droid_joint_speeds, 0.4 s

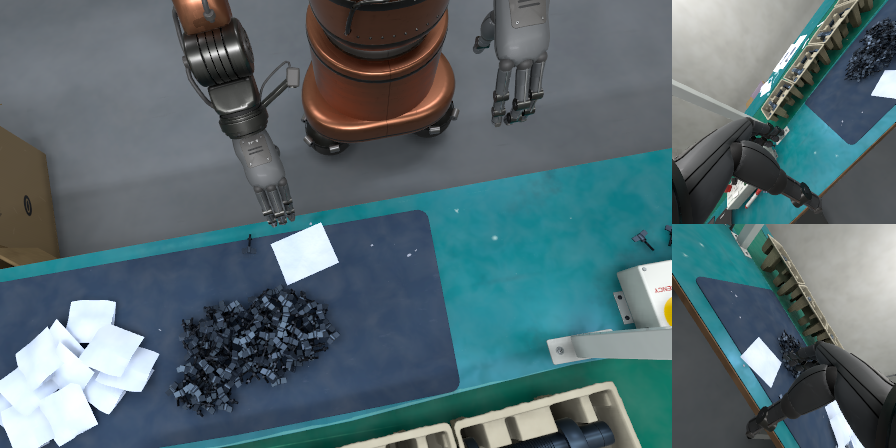R joints 18 45 1 92 -27 0 -9, 607 -284 90, 8 -4 -100, 98 17 8, 81, tips 13 -10 103, 18 89 104, 3 90 105, -11 90 102. L joints -48 47 -40 85 -6 27 23, 594 3 264, 0 0 -100, -100 0 0, 81, tips 13 10 103, 18 -89 104, 3 -89 105, -11 -90 102. Torso joints 70. Camera 868 -199 707, -29 -1 -96, 17 98 -6

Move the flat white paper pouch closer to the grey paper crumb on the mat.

[0.15, 0.49, 0.22, -0.55, -0.14, 0.05, -0.16, 0.00, 0.000, 0.000, 0.000, 0.000, 0.000, 0.000, 0.000, 0.000, 0.000, 0.000, 0.000, 0.000, 0.00, 0.00, 0.00, 0.00, 0.00, 0.00, 0.00, 0.00, 0.000, 0.000, 0.000, 0.000, 0.000, 0.000, 0.000, 0.000, 0.000, 0.000, 0.000, 0.000, 0.000]
